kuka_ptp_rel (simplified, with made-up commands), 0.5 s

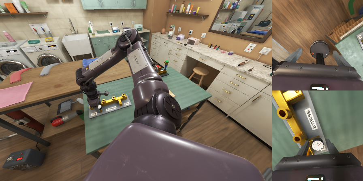R joints -56 127 31 100 -57 14 104, 470 -361 63, 0 0 -100, -45 89 0, 60. L joints 145 20 -123 97 -75 49 158, 470 100 334, 0 0 -100, 0 -100 0, 110. Torso joints 740. Base. Head -70 44. Camera 83 -79 615, 24 -68 -69, -94 -34 0

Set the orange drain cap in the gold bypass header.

R: PTP_REL {A1 5.34, A2 -1.50, A3 -0.49, A4 2.08, A5 -3.83, A6 1.61, A7 -0.66}
L: PTP_REL {A1 0.05, A2 0.07, A3 0.05, A4 0.12, A5 -0.01, A6 -0.02, A7 0.07}
